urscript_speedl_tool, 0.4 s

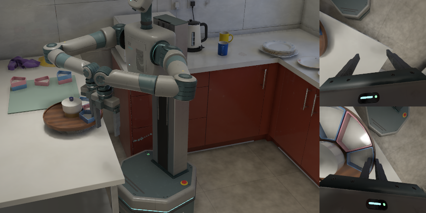R -339 1023 1779, 0 100 0, 90 0 -44, 17. L -236 925 1493, 0 100 0, 79 0 -61, 104. Base. Camera 1104, 0 48 88, 100 0 0

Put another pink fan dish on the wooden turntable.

speedl(in_tool([0.002, -0.002, -0.052, 0.00, 0.00, 0.00]), a=5) # right
rq_move(221) # right
speedl(in_tool([0.000, 0.000, 0.000, 0.00, 0.00, 0.00]), a=5) # left
rq_move(47) # left
set_base([0.000, 0.000, 0.000])
